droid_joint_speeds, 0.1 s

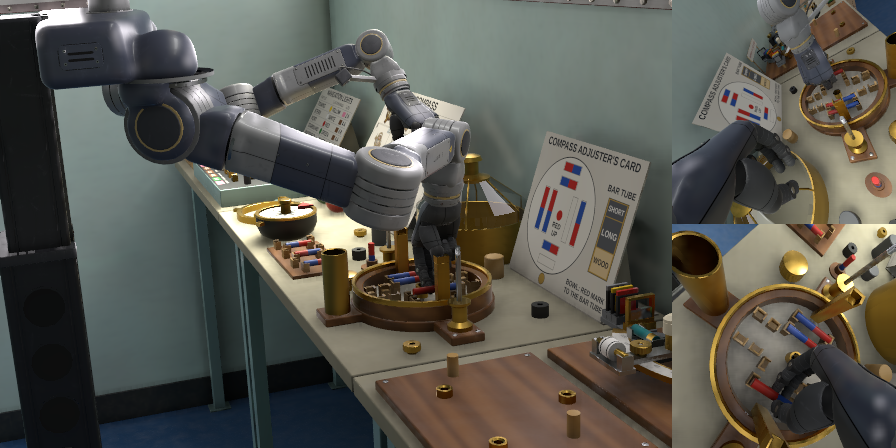R joints 24 72 -84 73 77 -85 -42, 498 -111 56, -2 -49 -87, -2 87 -49, 6, tips 15 37 124, 24 58 125, 7 58 125, -10 43 55, -22 42 51. L joints 41 75 -62 69 92 -84 -47, 572 189 193, 0 0 -100, -34 94 0, 16, tips 15 -31 125, 24 -62 125, 6 -62 125, -10 -40 66, -22 -39 59. Torso joints 613. Base. Camera -67 -1553 588, 26 93 -26, 96 -28 -6

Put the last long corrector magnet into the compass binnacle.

[-0.01, -0.06, -0.03, -0.03, -0.04, 0.05, -0.02, 1.00, 0.000, 0.000, 0.000, 0.000, 0.000, 0.000, 0.000, 0.000, 0.000, 0.000, 0.000, 0.000, 0.000, 0.000, 0.000, 0.00, 0.00, 0.00, 0.00, 0.00, 0.00, 0.00, 0.83, 0.000, 0.000, 0.000, 0.000, 0.000, 0.000, 0.000, 0.000, 0.000, 0.000, 0.000, 0.000, 0.000, 0.000, 0.000, 0.000, 0.000, 0.000, 0.00]
